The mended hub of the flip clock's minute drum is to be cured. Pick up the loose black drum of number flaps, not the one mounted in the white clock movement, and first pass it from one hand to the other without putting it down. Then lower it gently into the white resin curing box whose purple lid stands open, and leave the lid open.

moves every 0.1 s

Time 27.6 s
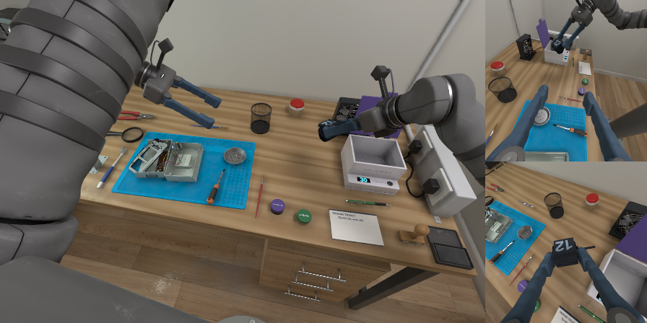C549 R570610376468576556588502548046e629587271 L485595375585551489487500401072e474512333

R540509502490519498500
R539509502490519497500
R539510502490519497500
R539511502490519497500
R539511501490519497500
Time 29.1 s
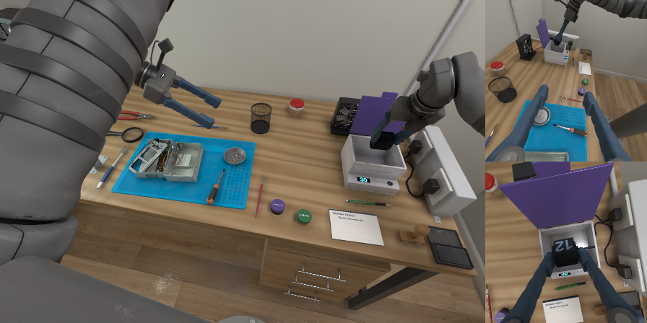C549 R610620378507594534598500481046e631571277 L485595375585551489487500401072e474512333

R500513500
R500526500
R500539500
R499543500
R499542500e497514497
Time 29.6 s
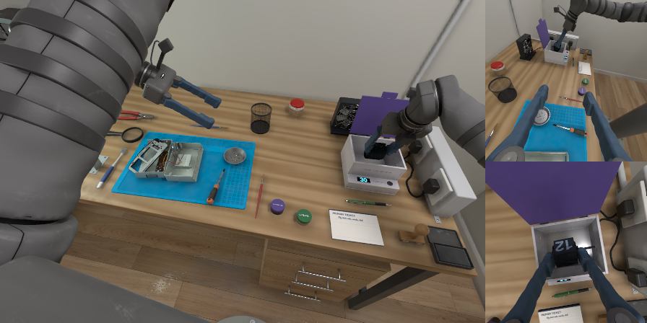C549 R609634378506594534598500482046e629577276 L485595375585551489487500401072e474512333

R500537500e498510498
R501528500
R500521500
R500516501
R501513503
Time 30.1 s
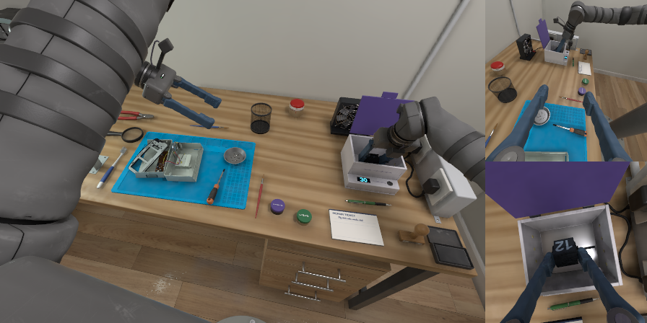C549 R610645378506594534598500481046e628581276 L485595375585551489487500401072e474512333

R502510507
R502506511
R502504513
R502504512
R501503508
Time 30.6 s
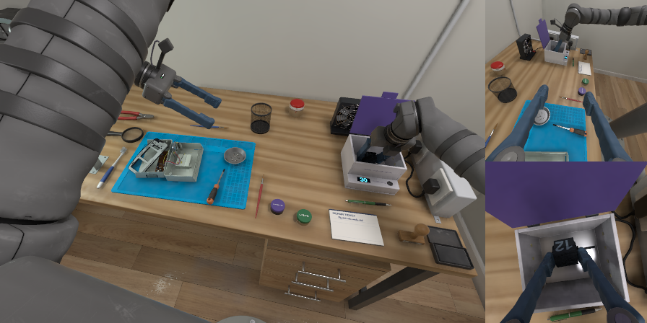C549 R611648383506594534598500482046e625582279 L485595375585551489487500401072e474512333

hold
R500502500
hold
hold
R500502499499501500516
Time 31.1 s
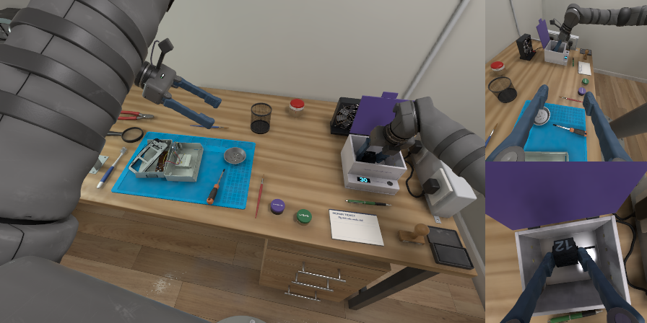C549 R610648384507594534598500482046e624582280 L485595375585551489487500401072e474512333

hold
hold
hold
hold
hold
